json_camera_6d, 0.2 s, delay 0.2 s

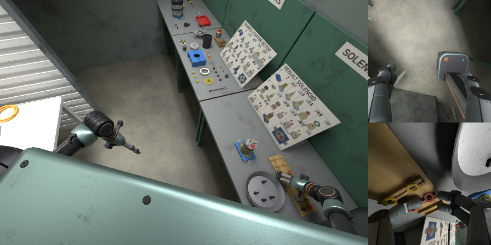R 531 281 815, -13 -6 99, -96 -24 -14, 26, tips 0 -22 129, 12 21 131, -12 21 131. L -288 122 717, 0 50 86, 97 21 -12, 126, tips 0 75 145, 12 -74 147, -12 -74 147. Base. Camera 1660, 0 -50 -86
{"right": {"position": [0.531, 0.281, 0.815], "rotation": [-0.244, 0.969, 0.029, -0.961, -0.238, -0.140], "gripper": 0.026, "thumb": [0.000, -0.022, 0.129], "index": [0.012, 0.021, 0.131], "middle": [-0.012, 0.021, 0.131]}, "left": {"position": [-0.288, 0.122, 0.717], "rotation": [0.245, -0.838, 0.487, 0.969, 0.213, -0.122], "gripper": 0.126, "thumb": [0.000, 0.075, 0.145], "index": [0.012, -0.074, 0.147], "middle": [-0.012, -0.074, 0.147]}, "base": [0.000, 0.000, 0.000]}

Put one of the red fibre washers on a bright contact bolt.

{"right": {"position": [0.531, 0.281, 0.816], "rotation": [-0.245, 0.969, 0.028, -0.961, -0.239, -0.140], "gripper": 0.013, "thumb": [0.000, -0.017, 0.129], "index": [0.012, 0.013, 0.131], "middle": [-0.012, 0.014, 0.131]}, "left": {"position": [-0.288, 0.122, 0.717], "rotation": [0.245, -0.838, 0.487, 0.969, 0.213, -0.122], "gripper": 0.126, "thumb": [0.000, 0.075, 0.145], "index": [0.012, -0.074, 0.147], "middle": [-0.012, -0.074, 0.147]}, "base": [0.000, 0.000, 0.000]}
